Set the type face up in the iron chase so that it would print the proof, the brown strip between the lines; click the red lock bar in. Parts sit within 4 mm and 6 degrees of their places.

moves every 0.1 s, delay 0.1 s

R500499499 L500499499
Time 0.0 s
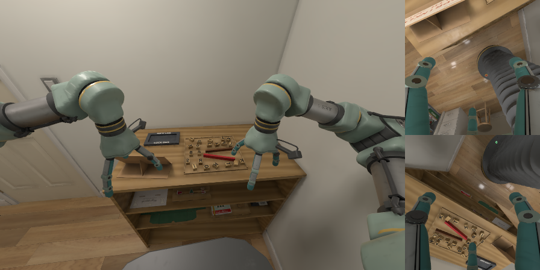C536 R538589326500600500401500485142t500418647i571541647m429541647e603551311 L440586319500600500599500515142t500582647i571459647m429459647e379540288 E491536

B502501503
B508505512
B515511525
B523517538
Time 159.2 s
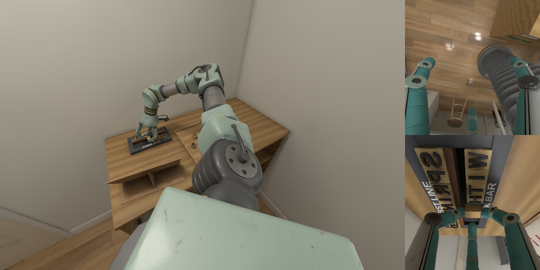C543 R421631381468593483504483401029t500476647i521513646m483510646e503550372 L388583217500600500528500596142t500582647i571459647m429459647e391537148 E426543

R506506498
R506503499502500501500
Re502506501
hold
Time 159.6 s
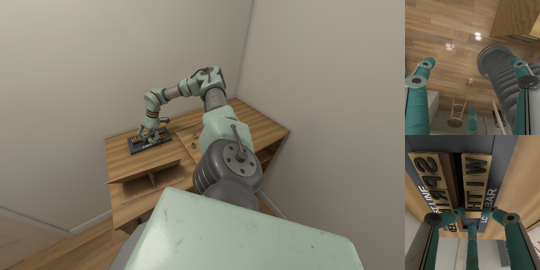C543 R422633381467593485504486401029t500477647i520514646m483510646e506552372 L388583217500600500528500596142t500582647i571459647m429459647e391537148 E426543

hold
hold
hold
hold
R501499499i499496500
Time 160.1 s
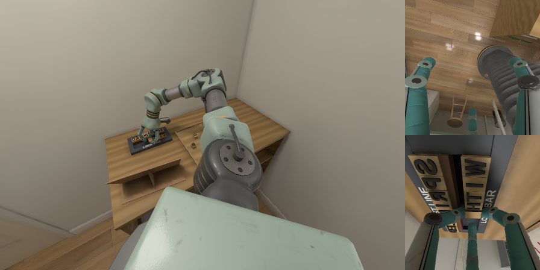C543 R423633381467593485504486401029t500477647i520514646m483510646e506553372 L388583217500600500528500596142t500582647i571459647m429459647e391537148 E426543

R501498498t500501500i500499500
Rt500499500i501500500m499500500e499505501
R501497498t500498500i502501500m498501500
R501497499t500496500i503501500m496502500
R501495499i503501500
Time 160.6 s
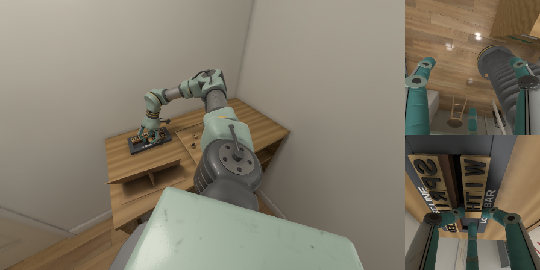C543 R423633381467593485504486401031t500476647i521515646m482510646e507554372 L388583217500600500528500596142t500582647i571459647m429459647e391537148 E426543

R501491499t500496500i502501500
R501486499i500500499m499501500
R503482499500501500500i499499500
R507480500500503499500t500499500i500499500m497502500
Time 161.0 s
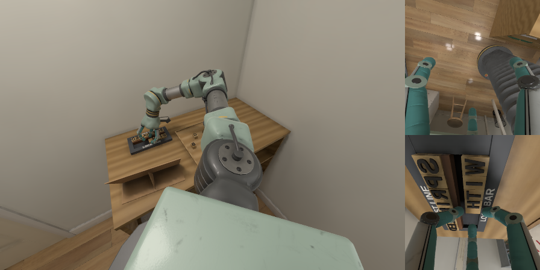C543 R423631381467593485504486401037t500472647i523516646m479512646e508554372 L388583217500600500528500596142t500582647i571459647m429459647e391537148 E426543

R518482503500509498500i501499501m497502501
R530486507500517497500
R546489511500526495500i501499500
R558491514499533495500
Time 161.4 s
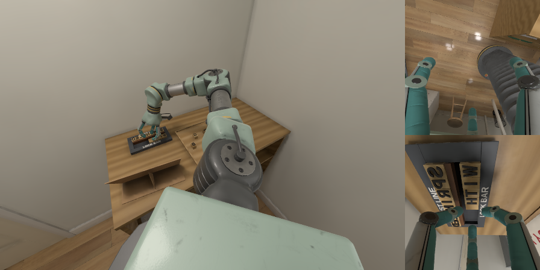C543 R429626383468594489492486401040t500471647i524515647m476514646e517555372 L388583217500600500528500596142t500582647i571459647m429459647e391537148 E426543

R567492517499538495500
R573493519500542495500
R576495519500544496500e563526479
R577495519501545498500e561527475
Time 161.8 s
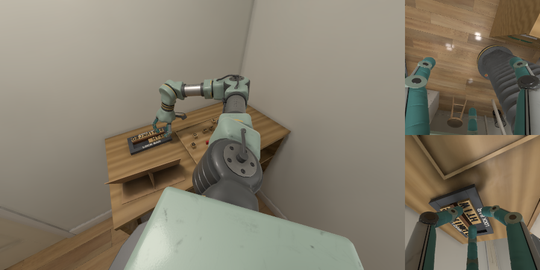C543 R449624389471596501453486413040t500471647i524514646m476514646e536561367 L388583217500600500528500596142t500582647i571459647m429459647e391537148 E426543

R577496519501545500500e559526471
R577497519502545501500e554523469
R576498519502544502500e552521466
R574499519502542503500e547521465
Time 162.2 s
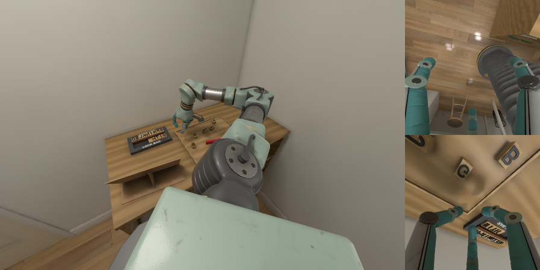C543 R473623395475596515418487445040t500471647i524514646m476514646e555569357 L388583217500600500528500596142t500582647i571459647m429459647e391537148 E426543

R567499517503538504500e540518467
R557500514503532505500
R542502510502524504500
R528504506502516503500
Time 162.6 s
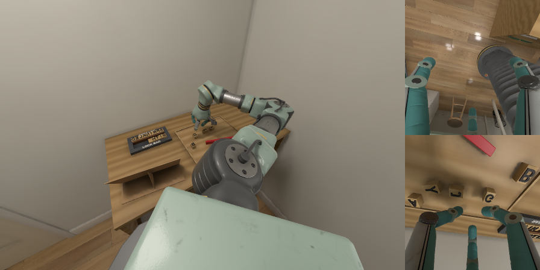C543 R493623401479594527403484481040t500471647i524514646m476514646e566575347 L388583217500600500528500596142t500582647i571459647m429459647e391537148 E426543

R516507503
R508509501
R503509500
R501508499500501500500
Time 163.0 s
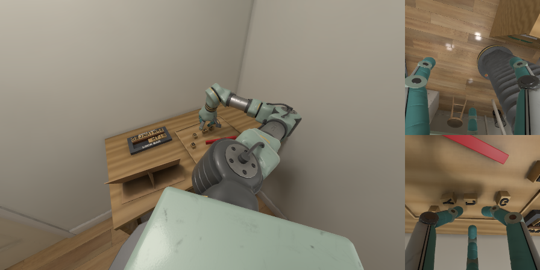C543 R499626403480593530402482491040t500471647i524514646m476514646e568577345 L388583217500600500528500596142t500582647i571459647m429459647e391537148 E426543

R501506499
R501504499
R501502499
hold
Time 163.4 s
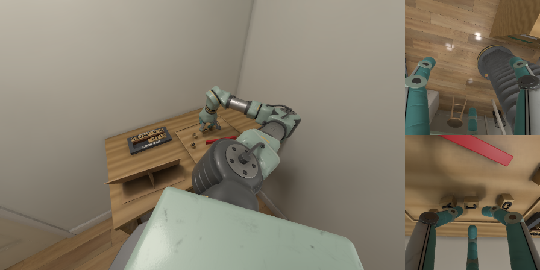C543 R499628403480593530402482492040t500471647i524514646m476514646e568577344 L388583217500600500528500596142t500582647i571459647m429459647e391537148 E426543

hold
hold
R501504499500499500500
R501510500
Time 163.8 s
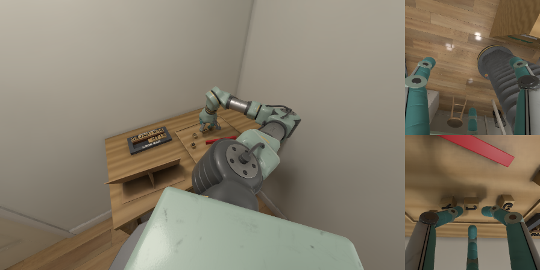C543 R499629403480593530402482492040t500471647i524514646m476514646e568577344 L388583217500600500528500596142t500582647i571459647m429459647e391537148 E426543

R501512500
R501511500500499500500
hold
hold
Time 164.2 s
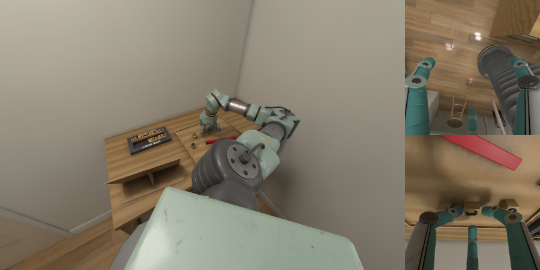C543 R499633403480593530402482491040t500471647i524514646m476514646e568579344 L388583217500600500528500596142t500582647i571459647m429459647e391537148 E426543

R501500498
Rt500504500i497498500m503498500
Rt500505500i496498500m504498500
Rt500505500m504498500
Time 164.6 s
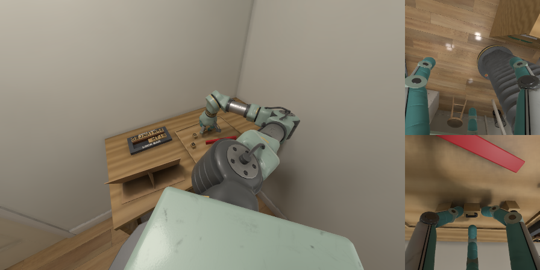C543 R499633403480593530402482490035t500474647i522513646m478513647e568579344 L388583217500600500528500596142t500582647i571459647m429459647e391537148 E426543

Ri499499500m504498500
Rt500503499i497497499m503498499
hold
R500497499t500504499i495496499m502499499
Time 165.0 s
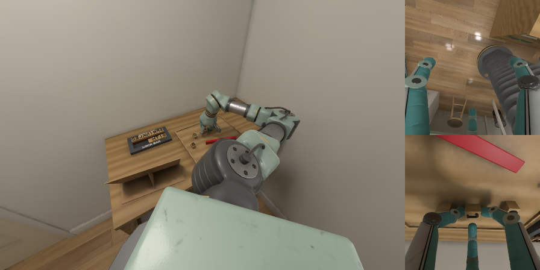C543 R499633403480593530402482490031t500476647i521513647m482510646e568579344 L388583217500600500528500596142t500582647i571459647m429459647e391537148 E426543

R500491499
R500484499i496496499
R501478499
R501476499e499493503
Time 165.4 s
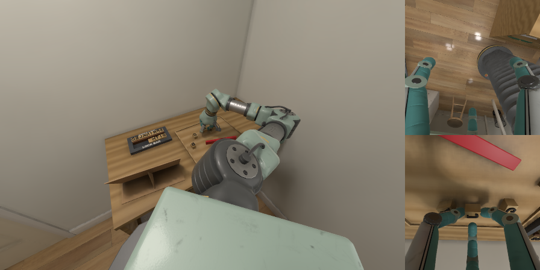C543 R499630403480593530402482491029t500476647i520513647m483510646e568577344 L388583217500600500528500596142t500582647i571459647m429459647e391537148 E426543

R501481499
hold
hold
hold
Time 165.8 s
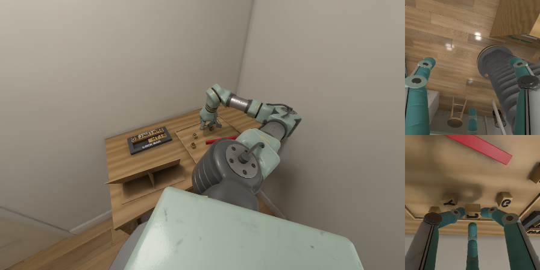C543 R499626403480593530402482490029t500476647i520513647m483510645e568576345 L388583217500600500528500596142t500582647i571459647m429459647e391537148 E426543

hold
R493496496500496499500
R483495493499491498500
R467493489498483497500
R453493485498476495500
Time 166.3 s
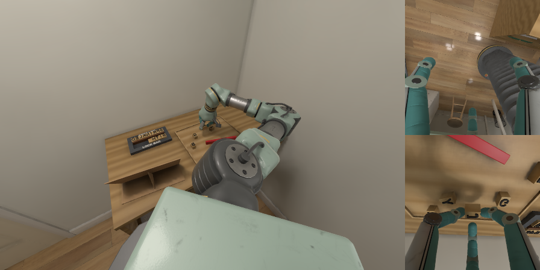C543 R496625402480594528403483485029t500476647i520513647m483510645e566575347 L388583217500600500528500596142t500582647i571459647m429459647e390537148 E426543

R440494482497469495500e461483534
R431495479497464495500i497495498e452482537
R427495478497461496500
R425495477497459497500
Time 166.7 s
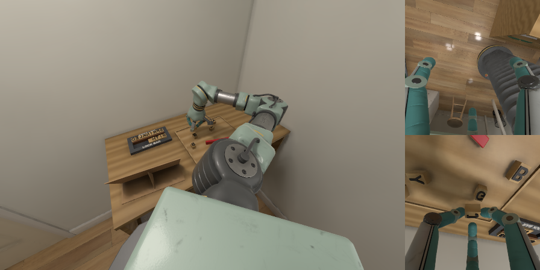C543 R477624397477596518412487455029t500476647i520513647m483510645e553569358 L388583217500600500528500596142t500582647i571459647m429459647e391537148 E426543

R424497476497459499500
R424498476498459500500
R424500476498459502500
R424501476499460503500
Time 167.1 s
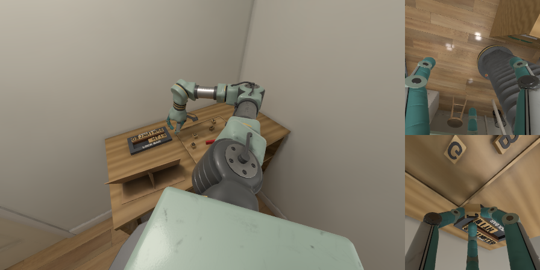C543 R453624389474597504440487421029t500476647i520513647m483510645e533560368 L388583217500600500528500596142t500582647i571459647m429459647e391537148 E426543

R425502476499460505500
R428503477499462506500
R435504479499466506500
R445504482499471506500e439488501
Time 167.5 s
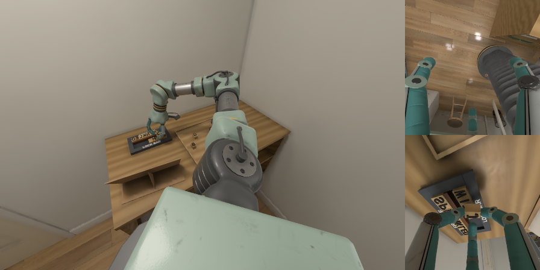C543 R430625382471595491478484404029t500476647i520513647m483510645e512553372 L388583217500600500528500596142t500582647i571459647m429459647e391537148 E426543

R459503486500478505500
R474502491500486504500
R486503495
R495506497500497501500
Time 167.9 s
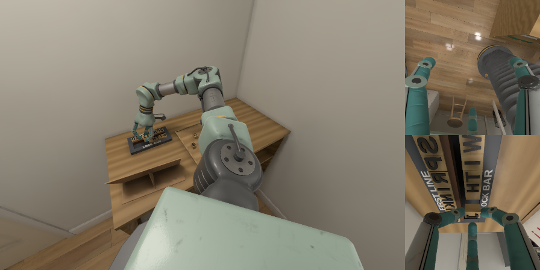C543 R417626378470594483502483401029t500476647i520513647m483510645e501551372 L388583217500600500528500596142t500582647i571459647m429459647e391537148 E426543

R499509498
R500512498501499501500
R502513497504500502500
R504512497507500504500
